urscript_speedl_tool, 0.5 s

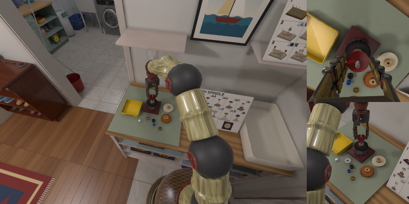R -5 769 643, 0 100 0, 93 0 36, 52. Camera 1769, 0 80 60, 100 0 0

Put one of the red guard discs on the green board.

speedl(in_tool([-0.073, -0.069, -0.088, 0.00, 0.00, 0.00]), a=5)
rq_move(172)
